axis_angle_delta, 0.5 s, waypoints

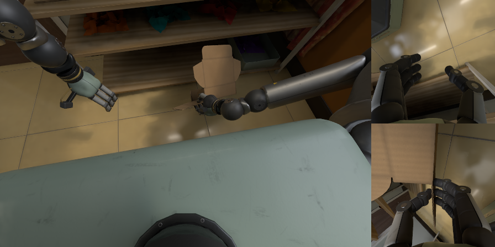R 429 -138 275, 60 29 -75, -74 -14 -65, 0, tips 0 -8 144, 23 8 146, 0 8 146, -23 7 145. L 434 268 400, -1 0 -100, 49 87 -1, 50, tips 0 35 145, 23 -34 147, 0 -33 147, -23 -33 146. Base. Head -10 69. Camera 108 -10 865, 36 -6 -93, -17 -98 0

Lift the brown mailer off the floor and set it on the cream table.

right position: -1.3 -0.1 3.9; rotation: 0.38 -0.74 0.56 25.7; thumb: 0.0 1.8 -0.9; index: 0.0 -1.4 -0.6; middle: 0.0 -0.9 -0.4; ring: 0.0 -1.2 -0.5
left gripper: 5.0; thumb: 0.0 0.0 0.0; index: 0.0 0.0 0.0; middle: 0.0 0.0 0.0; ring: 0.0 0.0 0.0
base: 0.0 0.0 0.0
